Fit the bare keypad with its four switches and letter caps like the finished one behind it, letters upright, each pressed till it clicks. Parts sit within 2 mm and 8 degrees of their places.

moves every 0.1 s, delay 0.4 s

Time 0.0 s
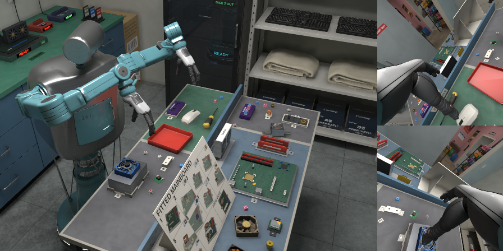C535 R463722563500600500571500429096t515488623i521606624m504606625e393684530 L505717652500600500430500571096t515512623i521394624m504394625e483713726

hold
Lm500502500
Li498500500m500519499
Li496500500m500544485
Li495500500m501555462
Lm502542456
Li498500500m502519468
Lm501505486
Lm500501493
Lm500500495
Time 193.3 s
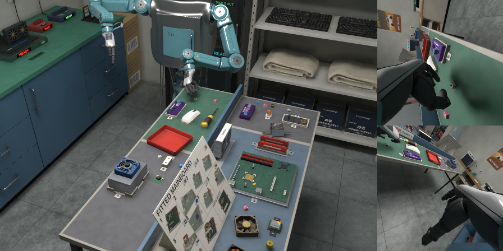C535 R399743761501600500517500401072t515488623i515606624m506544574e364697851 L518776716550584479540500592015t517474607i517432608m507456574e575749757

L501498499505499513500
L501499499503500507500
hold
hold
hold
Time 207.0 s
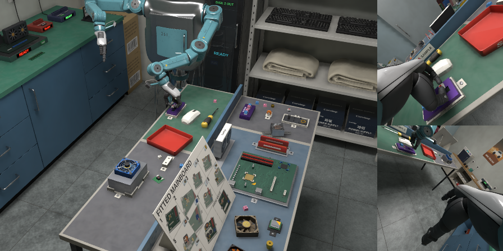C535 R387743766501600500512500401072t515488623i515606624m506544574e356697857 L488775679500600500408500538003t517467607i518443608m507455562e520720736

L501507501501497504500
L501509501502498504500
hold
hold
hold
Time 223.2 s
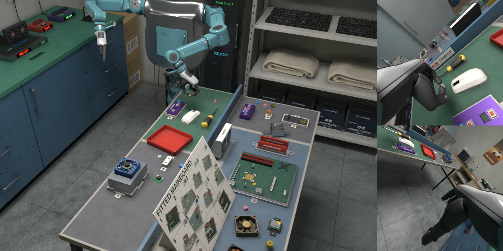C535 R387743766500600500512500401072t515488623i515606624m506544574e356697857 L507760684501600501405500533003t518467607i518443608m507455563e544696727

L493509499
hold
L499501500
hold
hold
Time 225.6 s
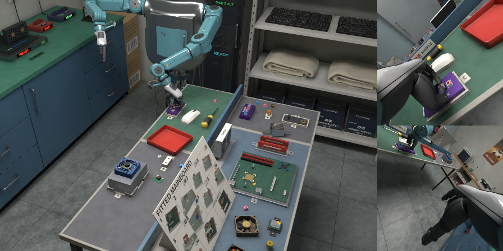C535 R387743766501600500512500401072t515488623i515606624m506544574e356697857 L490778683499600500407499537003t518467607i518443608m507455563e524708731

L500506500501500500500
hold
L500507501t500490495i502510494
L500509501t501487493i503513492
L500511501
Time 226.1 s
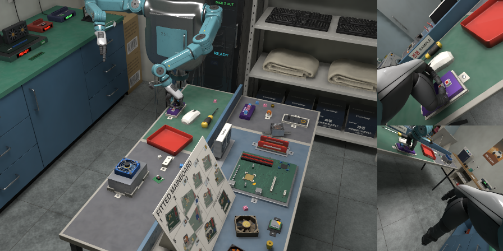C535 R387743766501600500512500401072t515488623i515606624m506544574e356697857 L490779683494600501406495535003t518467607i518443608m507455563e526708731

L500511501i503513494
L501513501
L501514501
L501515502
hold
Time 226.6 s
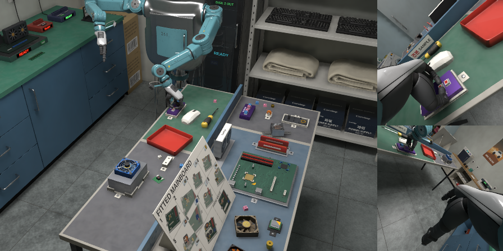C535 R387743766501600500512500401072t515488623i515606624m506544574e356697857 L490780683494600501406494535003t517467607i519443607m507455563e526709731

hold
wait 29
L501513501501500499500i503513494
L500507501500501496500t501494498i501506498
L500501501499502494500t500501500i500501500
L500500500499502495500i500499500
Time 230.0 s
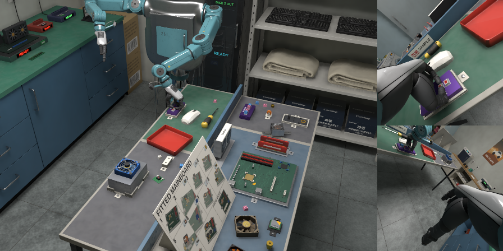C535 R387743766501600500512500401072t515488623i515606624m506544574e356697857 L490780683494600501406494535003t517467606i519443607m507455563e526709731

L500500500t500502500i500498500
Lt500503500i500497499
L500498500t500505500i499493500m500501503
L500492500500501500500i499492500m500501506
L502485501500503500500i499494501
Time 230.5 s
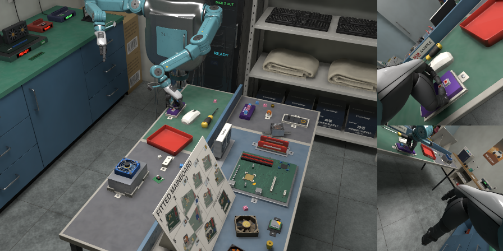C535 R387743766501600500512500401072t515488623i515606624m506544574e356697857 L490780683500600500407500537004t517468606i518443607m507455563e523709732

L511478505500512500500m499500506e531478490
L521474509500520500500m499500506e549471488
L533478515501526500500
L542487520501530500500
L548494524501531500500
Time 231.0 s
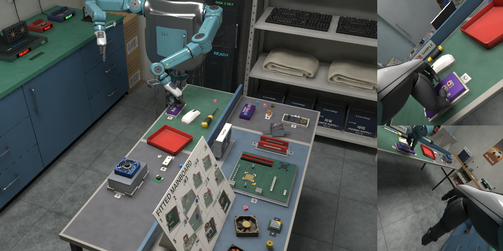C535 R386743766501600500512500401072t515488623i515606624m506544574e356697857 L490775684501600499409501541013t517473606i517434607m507456568e525707731

L549499525501532500500
L549500525501532500500e575490525
L549500525501532500500e575491535
L549502525501532500500
L549506525501532500500
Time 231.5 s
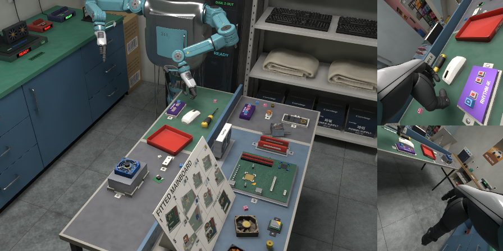C535 R387743766501600500512500401072t515488623i515606624m506544574e356697857 L511767693501600499441501580013t517473606i517433608m506457574e559695729

L543509521500527500500
L533512516500521500500
L521513510500513499500
L513512505
L507509502
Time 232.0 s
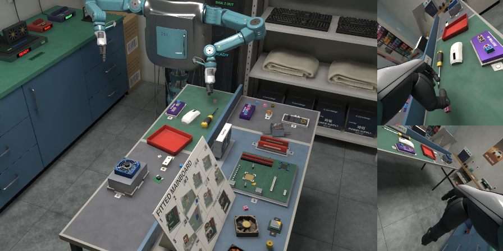C535 R387743766501600500512500401072t515488623i515606624m506544574e356697857 L534768705500600500491500600013t517473606i517433608m506457574e598694750

L503504501
hold
L500500500
hold
hold
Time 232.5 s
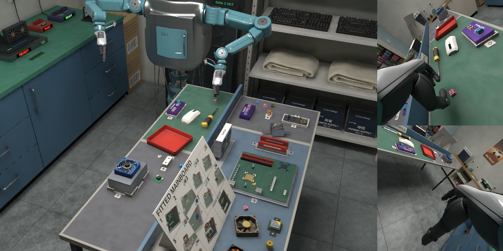C535 R387743766501600500512500401072t515488623i515606624m506544574e356697857 L545774711500600499512501599013t517473606i517433608m506457574e609697765

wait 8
L500505501501500500500
L499511502
L499520502e497509496
L499525503500501501500e495510494
L500523502
L499515500
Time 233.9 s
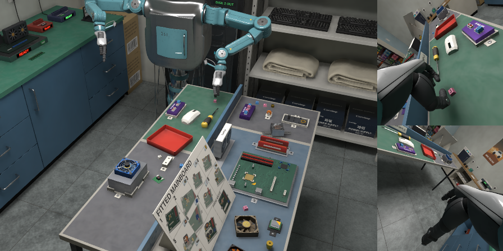C535 R387743766501600500512500401072t515488623i515606624m506544574e356697857 L545776711500600500511500599013t517473606i517433608m506457574e609698765

L500509500
L500504500
hold
hold
L500500500
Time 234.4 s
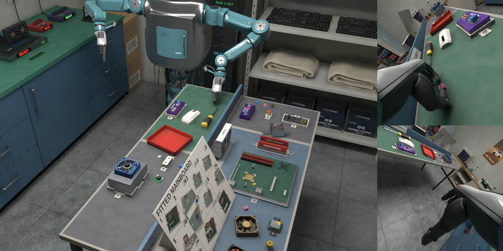C535 R387743766501600500512500401072t515488623i515606624m506544574e356697857 L545786712500600500512500599013t517473606i517433608m506457574e607701761

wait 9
Lt500498500i500502500
Lt500495500i500505500
hold
Li501505500
Li501505500
Lt501499500i501505500
Lt500498500i500505500
Lt500501500i500501499
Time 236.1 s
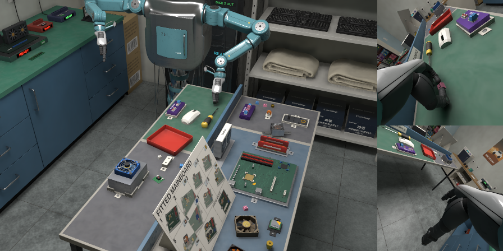C535 R387743766501600500512500401072t515488623i515606624m506544574e356697857 L545786712500600500512500599008t517469606i518437608m506457574e607701761

Lt500499499i500502498
Lt501496498i501504497m500500497
Lt501495497i501505497
Lm500500497
Lt500495497i501507497m500500497
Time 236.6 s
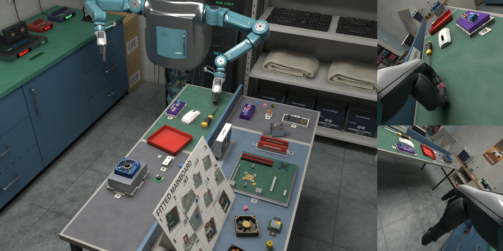C535 R387743766501600500512500401072t515488623i515606624m506544574e356697857 L545786712500600500512500599004t517468607i518441609m506457574e607701761

Lm500500497
Lm500500497
hold
Lm500500497
hold
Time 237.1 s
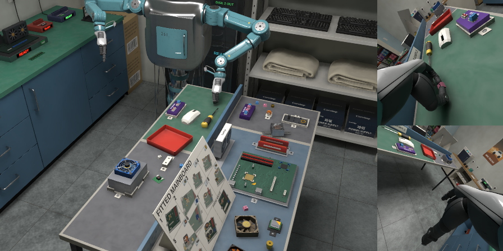C535 R387743766501600500512500401072t515488623i515606624m506544574e356697857 L545786712500600500512500599004t518467606i518441608m506457570e607701761

L500499500
L500493500500499500500m500499498
L499483499500496500500
L494467497500486500500
L487457494500476499500
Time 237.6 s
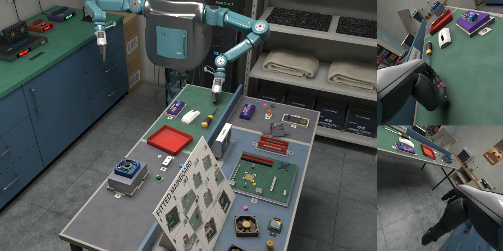C535 R387743766501600500512500401072t515488623i515606624m506544574e356697857 L545786712500600500512500599004t518467606i518441608m506456566e607701761

L471464486500470499500
L457478478500468500500e443492441
L448490473500468500500e427494440
L446496473500468499500
L446499474500468499500
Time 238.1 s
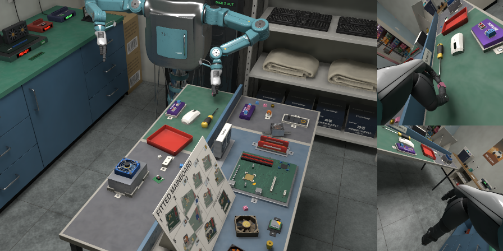C535 R387743766501600500512500401072t515488623i515606624m506544574e356697857 L542774710500600500493500600004t518467606i518441608m506455564e605699759

L446500474500468500500
L448502475499470500500
L451504476499472500500
L459507480499476500500
L469511484499481500500
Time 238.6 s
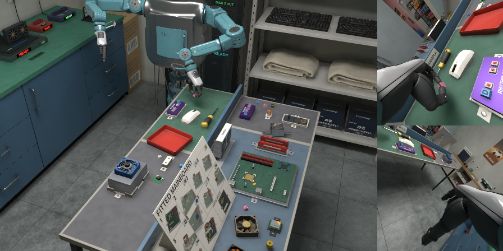C535 R387743766500600500512500401072t515488623i515606624m506544574e356697857 L514768695501600501433500575004t518467606i518441608m506455564e569698732

L480512489499489500500
L489510493
L495506496
hold
hold
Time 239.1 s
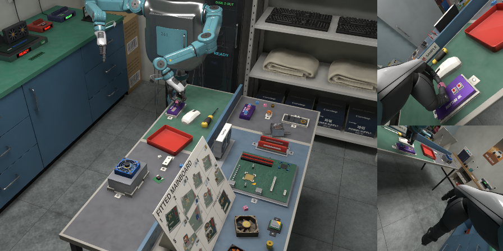C535 R386743766500600500512500401072t515488623i515606624m506544574e356697857 L492771685501600501408500539004t518467606i518441608m506455564e532706729

hold
Lt498495497m500499499
hold
hold
hold
hold
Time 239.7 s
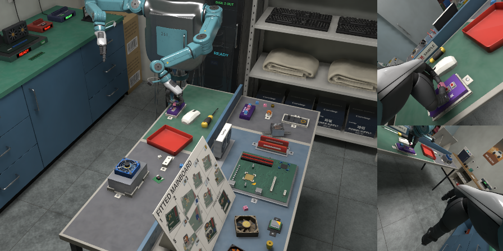C535 R387743766501600500512500401072t515488623i515606624m506544574e356697857 L490773684500600500407500538004t518467606i518441608m506455564e526708731

hold
hold
hold
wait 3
L499504500
L499508499
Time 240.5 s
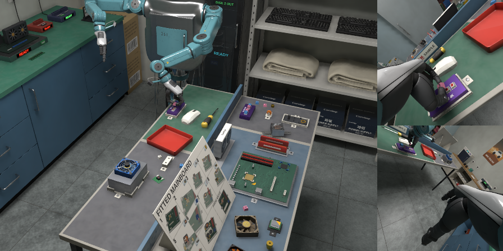C535 R387743766501600500512500401072t515488623i515606624m506544574e356697857 L490773684500600500407500538005t516467606i518441609m506454563e526708730

L499509500
L500507500
L500506500500499501500
L500505500500498501500
L500505500500497500500
L500506501500496500500t501495498i501507497
hold
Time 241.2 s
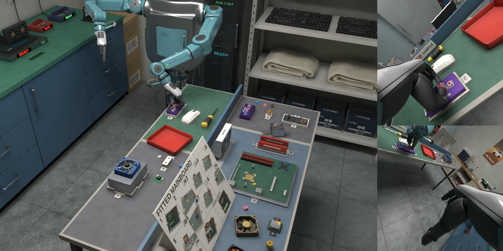C535 R387743766501600500512500401072t515488623i515606624m506544574e356697857 L490776683500600500407500538005t516467606i518441609m506454563e525710731

hold
hold
hold
L500508500
L500510500e496501501
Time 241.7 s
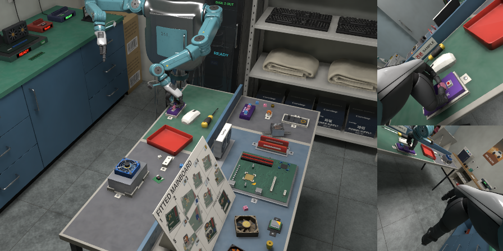C535 R387743766501600500512500401072t515488623i515606624m506544574e356697857 L490778683500600499406500533003t516467606i518442607m506455563e524711732

L500512500
L500513500
hold
hold
L501512500
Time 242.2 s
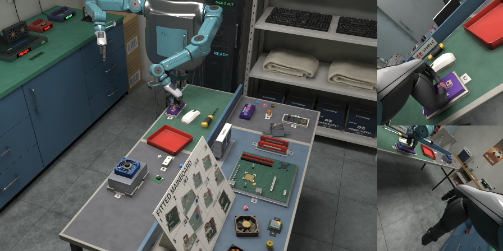C535 R387743766501600500512500401072t515488623i515606624m506544574e356697857 L490778683500600499406500533003t516466606i518442607m506455563e523710732

hold
hold
hold
hold
hold
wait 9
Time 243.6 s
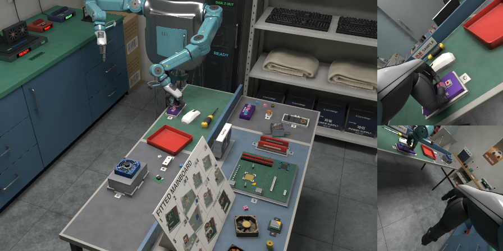C535 R387743766501600500512500401072t515488623i515606624m506544574e356697857 L490778683499600499406500533003t516466605i518441607m506455563e523710732

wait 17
L500506500502502499500t501498500i501504499
L500501500501504499500t500499500i500501500
L500501500501503500500t500501500i500499500
Lt500502500i500498500
L501500499t500503500i500497500
L500498499t499504501i499497500
L501492500500502500500t500507501i499494500m500501504
L504484501500505500500t501508501m500502507
L513475502499514500500t501507501m500502507
